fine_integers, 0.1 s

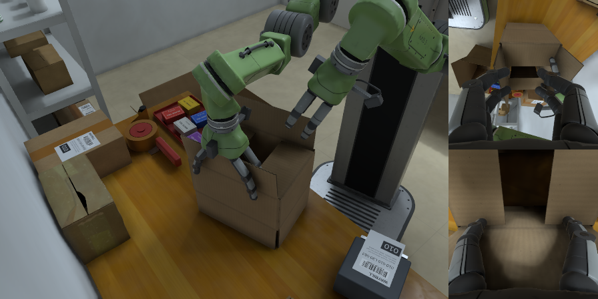R 659 -130 955, -1 0 -100, -8 100 0, 126, tips 18 -70 148, 18 74 146, -18 73 147, -18 -74 147. L 529 -24 1070, 10 -38 -92, 99 8 8, 45, tips 19 30 146, 18 -31 146, -18 -30 147, -18 30 147. Base. Camera 1058 217 1536, -55 -48 -69, -61 79 -7
65871,-13035,95501,1208,-31330,70,12610,1782,-6979,14841,1842,7390,14629,-1842,7340,14664,-1842,-7411,14695,52880,-2402,106992,19039,20349,-2966,4487,1866,3035,14639,1842,-3052,14645,-1842,-3001,14666,-1842,3042,14665,0,0,0

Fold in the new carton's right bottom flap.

65912,-13046,95059,1206,-31347,-4,12508,1807,-6725,14938,1842,7384,14649,-1842,7420,14701,-1842,-7383,14713,53031,-2435,107013,19063,20360,-3061,4516,1865,3068,14676,1842,-3001,14678,-1842,-3051,14665,-1842,3100,14664,1,1,-1
